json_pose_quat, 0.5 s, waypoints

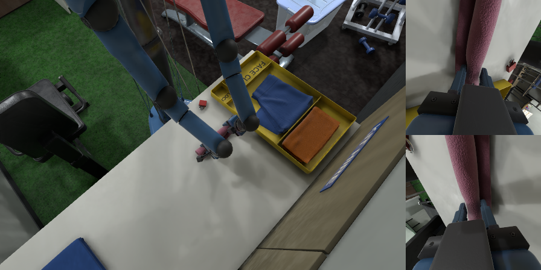R 440 -142 35, -51 0 -86, 86 0 -51, 34. L 441 19 36, -51 -3 -86, -86 0 51, 34. Base. Camera 783 -437 1206, -31 26 -91, 70 71 -4
{"right": {"position": [0.440, -0.142, 0.035], "rotation": [0.187, -0.683, -0.680, 0.187], "gripper": 0.034}, "left": {"position": [0.441, 0.019, 0.036], "rotation": [0.196, 0.684, -0.680, -0.176], "gripper": 0.034}, "base": [0.000, 0.000, 0.000]}

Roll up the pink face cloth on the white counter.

{"right": {"position": [0.457, -0.142, 0.039], "rotation": [0.134, -0.696, -0.692, 0.138], "gripper": 0.050}, "left": {"position": [0.458, 0.020, 0.039], "rotation": [0.147, 0.695, -0.692, -0.127], "gripper": 0.050}}
